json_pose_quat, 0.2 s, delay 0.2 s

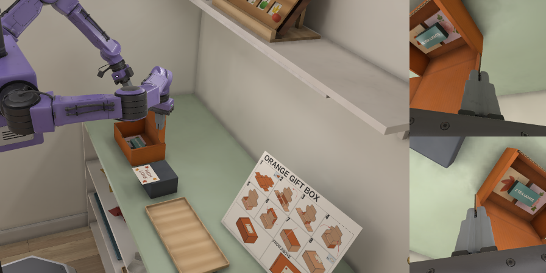R 587 -61 990, 7 6 -100, -62 78 0, 2. L 592 223 990, 33 -32 -89, 69 72 -1, 2. Base. Camera -108 -1369 1874, 49 70 -53, 85 -52 9
{"right": {"position": [0.587, -0.061, 0.990], "rotation": [0.044, -0.330, 0.943, 0.017], "gripper": 0.002}, "left": {"position": [0.592, 0.223, 0.990], "rotation": [0.220, 0.360, 0.902, -0.091], "gripper": 0.002}, "base": [0.000, 0.000, 0.000]}

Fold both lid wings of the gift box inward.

{"right": {"position": [0.578, -0.045, 0.990], "rotation": [0.046, -0.173, 0.984, 0.009], "gripper": 0.000}, "left": {"position": [0.580, 0.205, 0.991], "rotation": [0.227, 0.213, 0.949, -0.053], "gripper": 0.000}}
